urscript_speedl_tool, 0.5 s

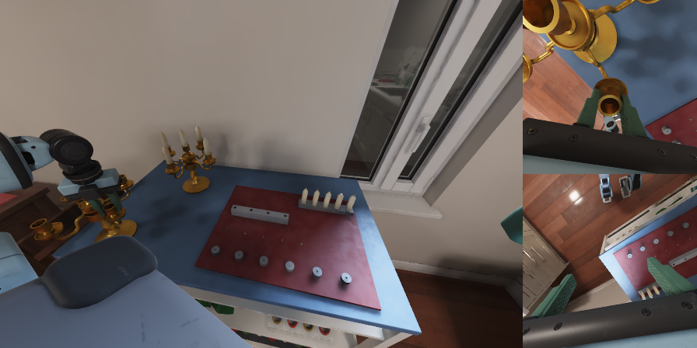R 250 108 51, 0 100 0, -86 0 50, 110. L -453 393 361, -5 100 2, 89 4 45, 30. Base. Head 30 36. Camera 587, 0 59 80, 100 0 0

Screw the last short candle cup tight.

speedl(in_tool([0.000, 0.000, 0.000, 0.00, 0.00, 0.00]), a=5) # right
rq_move(0) # right
speedl(in_tool([-0.001, 0.000, 0.000, -0.01, 0.00, 0.13]), a=5) # left
rq_move(255) # left
set_base([0.000, 0.000, 0.000])
set_head([0.00, 0.00])
